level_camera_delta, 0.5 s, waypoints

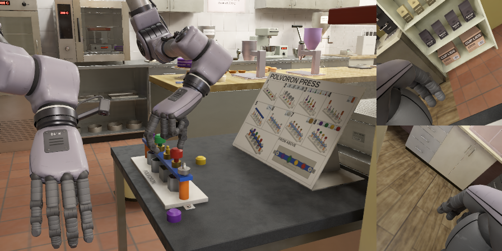R -171 273 496, 0 100 0, 36 0 -93, 96, tips 15 -12 123, 26 105 124, 5 106 125, -16 106 122, -40 102 103. L -48 253 788, -5 100 -2, 84 5 54, 52, tips 15 -13 125, 23 -80 126, 5 -80 125, -11 -40 66, -27 -38 59. Base. Camera 397, 0 25 97, 100 0 0

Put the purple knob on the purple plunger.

R500500499 L516591420503473495501t500500500i500500500m500500500r500500500l500500500 B500500500
